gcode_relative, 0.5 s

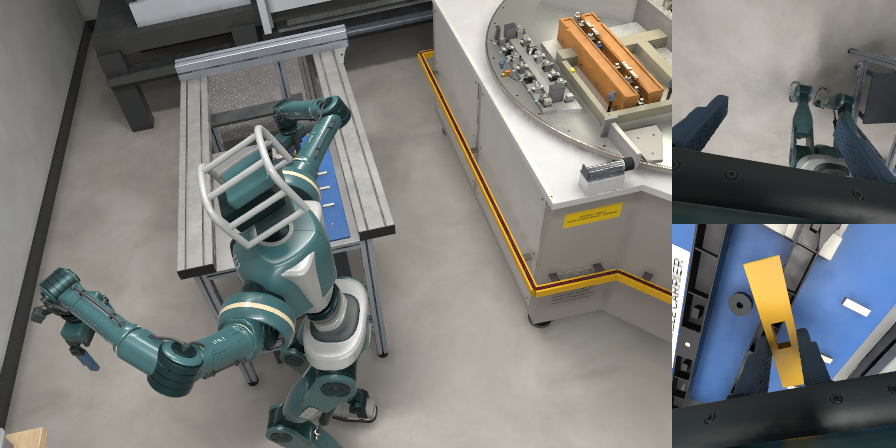R 165 -692 93, -1 2 -100, -57 -82 -1, 27. L 366 316 447, 0 0 -100, 0 -100 0, 110. Base. Camera -399 961 1560, 18 -66 -73, -98 -12 -14

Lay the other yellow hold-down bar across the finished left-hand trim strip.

T1 G91 G1 X68.2 Y-81.7 Z14.9 A-0.2 B-0.3 C43.6 S18.3
